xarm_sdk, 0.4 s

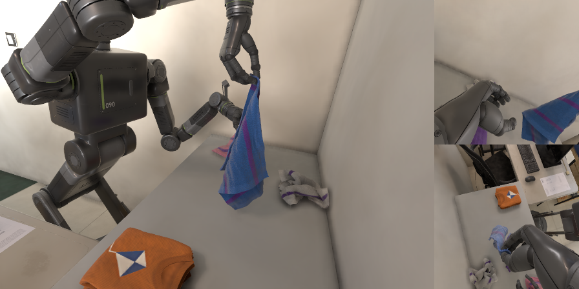R 536 7 1236, 55 38 -75, -44 -62 -64, 0, tips 15 43 122, 21 57 125, 4 56 124, -12 52 122, -27 54 109. L 458 229 1021, 40 -86 -31, -91 -42 0, 37, tips 15 -21 125, 21 -73 125, 4 -73 126, -13 -73 122, -27 -75 109. Base. Camera 715 -563 1304, -38 83 -40, 89 45 9
right.set_servo_cartesian([536.0, 6.6, 1236.1, -139.2, -10.0, -43.9])
right.set_gripper_position(0)
right.move_thumb(15.3, 43.5, 122.3)
right.move_index(20.8, 57.0, 125.3)
right.move_middle(4.1, 56.4, 124.1)
right.move_ring(-12.4, 51.8, 122.0)
right.move_little(-27.4, 54.3, 109.4)
left.set_servo_cartesian([457.9, 228.5, 1021.0, 179.8, -72.0, -64.9])
left.set_gripper_position(325)
left.move_thumb(15.1, -21.0, 124.6)
left.move_index(21.0, -72.5, 125.4)
left.move_middle(4.4, -73.0, 125.7)
left.move_ring(-12.7, -73.0, 121.8)
left.move_little(-27.3, -75.5, 109.0)
base.move(0.0, 0.0, 0.0)

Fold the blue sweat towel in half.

right.set_servo_cartesian([535.9, 6.5, 1236.3, -139.2, -10.0, -44.0])
right.set_gripper_position(1)
right.move_thumb(17.4, 58.6, 115.6)
right.move_index(19.8, 46.0, 120.8)
right.move_middle(4.6, 52.7, 122.4)
right.move_ring(-12.5, 51.7, 122.0)
right.move_little(-27.4, 54.8, 109.4)
left.set_gripper_position(324)
left.move_thumb(15.1, -20.8, 124.6)
left.move_middle(4.4, -72.9, 125.8)
left.move_ring(-12.7, -73.8, 121.8)
left.move_little(-27.3, -75.7, 109.0)
base.move(-0.2, 0.0, 0.0)
